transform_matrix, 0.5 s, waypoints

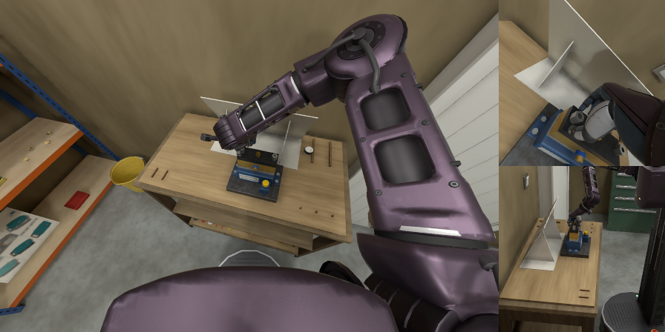R 488 26 196, 0 0 -100, 95 -30 0, 19, tips 13 17 104, 12 61 105, 6 36 62, -9 34 55, -18 32 50. Base. Head 0 57. Camera 121 -1 654, 54 0 -84, 0 -100 0
matrix: 0.305 0.952 -0.002 0.488 0.952 -0.305 -0.005 0.026 -0.005 0.000 -1.000 0.196; gripper: 0.019; thumb: 0.013 0.017 0.104; index: 0.012 0.061 0.105; middle: 0.006 0.036 0.062; ring: -0.009 0.034 0.055; little: -0.018 0.032 0.050
base: 0.000 0.000 0.000
head: 0.001 0.997

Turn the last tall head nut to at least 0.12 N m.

matrix: -0.643 0.766 -0.002 0.487 0.766 0.643 0.002 0.024 0.002 0.000 -1.000 0.196; ring: -0.009 0.033 0.056; little: -0.018 0.033 0.050
head: -0.001 0.997
